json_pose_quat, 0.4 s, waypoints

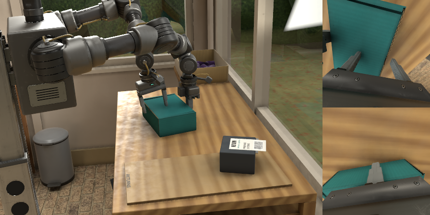R 604 -16 44, 0 -1 -100, 1 -100 1, 0. L 463 11 84, 14 0 -99, -99 0 -14, 85. Base. Camera 5 -1458 697, 29 88 -37, 94 -33 -6
{"right": {"position": [0.604, -0.016, 0.044], "rotation": [0.003, 1.000, 0.006, 0.000], "gripper": 0.000}, "left": {"position": [0.463, 0.011, 0.084], "rotation": [0.051, -0.705, 0.706, -0.051], "gripper": 0.085}, "base": [0.000, 0.000, 0.000]}

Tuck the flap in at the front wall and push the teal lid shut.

{"right": {"position": [0.616, -0.035, 0.115], "rotation": [-0.044, 0.998, -0.034, 0.019]}, "left": {"position": [0.463, 0.011, 0.099], "rotation": [0.049, -0.705, 0.706, -0.049], "gripper": 0.084}}
